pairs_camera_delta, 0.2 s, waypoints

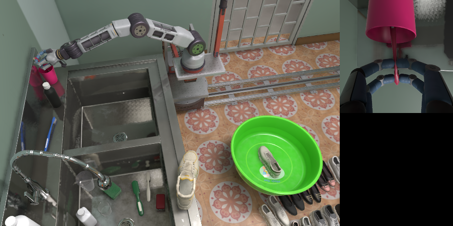R -763 -297 1586, -93 21 30, 0 82 -57, 2, tips 19 -10 130, 18 8 130, -18 12 130, -18 -11 130. Base. Camera 2147, -2 -59 -80

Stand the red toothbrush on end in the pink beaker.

position x=+1 y=+11 z=+17 rotation rx=+0.0 ry=+0.1 rz=+0.0 grip=-2 thumb thumb_x=+0 thumb_y=+4 thumb_z=-3 index index_x=+0 index_y=-9 index_z=-5 middle middle_x=+0 middle_y=-9 middle_z=-5 ring ring_x=+0 ring_y=+10 ring_z=-5 | base forward=+0 left=+0 turn_left=+0.0
